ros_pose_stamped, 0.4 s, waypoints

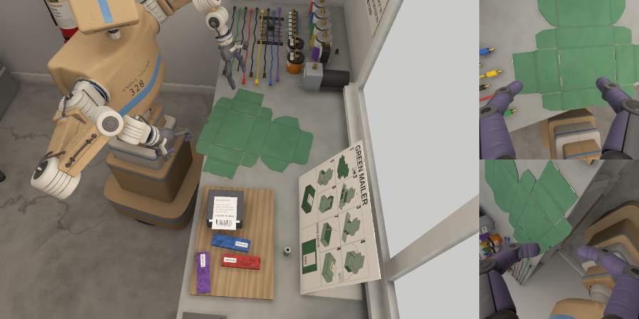R 363 -247 170, 31 48 -82, -64 -53 -56, 45, tips 0 -31 130, 0 30 130. L 451 118 179, 39 -14 -91, -5 -99 13, 100, tips 0 59 147, 0 -58 146. Base. Camera 738 -817 1101, -15 52 -84, 95 30 2
right_pose: {position: {x: 0.3630, y: -0.2470, z: 0.1695}, orientation: {x: -0.873, y: 0.384, z: -0.049, w: 0.298}}
right_gripper: {position: 0.0450}
right_thumb: {thumb_x: 0.0000, thumb_y: -0.0314, thumb_z: 0.1300}
right_index: {index_x: 0.0000, index_y: 0.0302, index_z: 0.1301}
left_pose: {position: {x: 0.4512, y: 0.1178, z: 0.1790}, orientation: {x: 0.977, y: -0.013, z: 0.200, w: 0.069}}
left_gripper: {position: 0.1001}
left_thumb: {thumb_x: 0.0000, thumb_y: 0.0587, thumb_z: 0.1466}
left_index: {index_x: 0.0000, index_y: -0.0579, index_z: 0.1463}
base: {forward: 0.0000, left: 0.0000, turn_left: 0.000}

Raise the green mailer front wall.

right_pose: {position: {x: 0.3593, y: -0.2473, z: 0.1689}, orientation: {x: -0.903, y: 0.353, z: -0.078, w: 0.234}}
right_gripper: {position: 0.0451}
right_thumb: {thumb_x: 0.0000, thumb_y: -0.0306, thumb_z: 0.1304}
right_index: {index_x: 0.0000, index_y: 0.0303, index_z: 0.1307}
left_pose: {position: {x: 0.4513, y: 0.1179, z: 0.1790}, orientation: {x: 0.977, y: -0.014, z: 0.200, w: 0.069}}
left_gripper: {position: 0.1000}
left_index: {index_x: 0.0000, index_y: -0.0583, index_z: 0.1463}
